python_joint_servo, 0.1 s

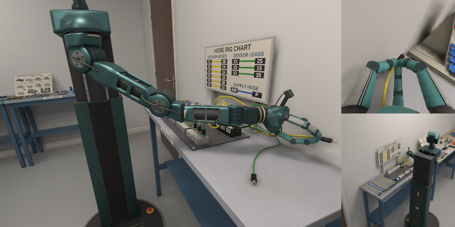R joints -54 53 36 80 -18 35, 556 631 979, 79 52 -33, 44 -85 -29, 1, tips 0 -10 152, 5 3 150, -9 5 152. Torso joints 614. Base. Camera 870 56 1230, -90 31 -30, 34 94 -6
arm.servo_j([-0.944, 0.927, 0.633, 1.395, -0.306, 0.617])
arm.gripper.move(0.001)
arm.move_thumb(0.000, -0.010, 0.152)
arm.move_index(0.005, 0.003, 0.150)
arm.move_middle(-0.009, 0.005, 0.152)
torso.move(0.614)
base.move(0.000, 0.000, 0.000)

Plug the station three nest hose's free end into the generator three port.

arm.servo_j([-0.944, 0.928, 0.633, 1.393, -0.307, 0.618])
arm.gripper.move(0.000)
arm.move_thumb(0.000, -0.005, 0.150)
arm.move_index(0.001, 0.001, 0.148)
arm.move_middle(-0.002, 0.001, 0.147)
torso.move(0.616)
